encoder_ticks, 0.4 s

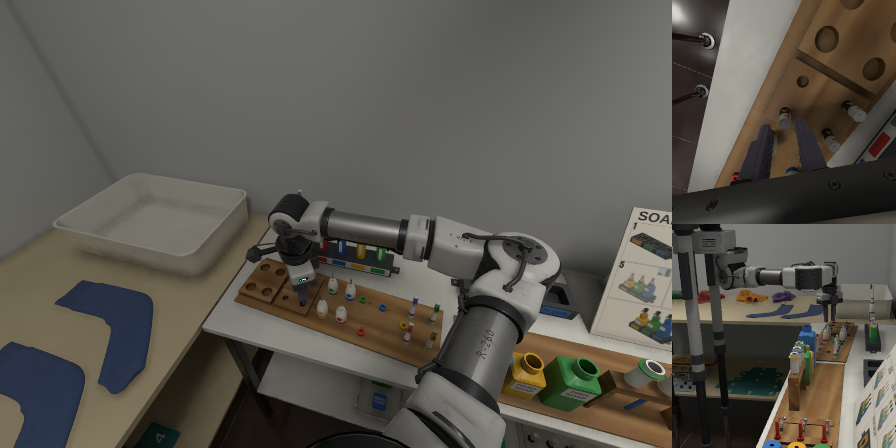R joints 35 92 -92 119 -89 87 -38, 631 174 879, 0 0 -100, 85 52 0, 25. Torso joints 626. Base. Camera 253 16 1426, 75 15 -65, 19 -98 0
2449,3096,1004,3398,1035,3043,1615,25,626,0,0,2048

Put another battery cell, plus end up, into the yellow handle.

2448,3085,985,3394,1017,3032,1613,25,625,0,0,2048
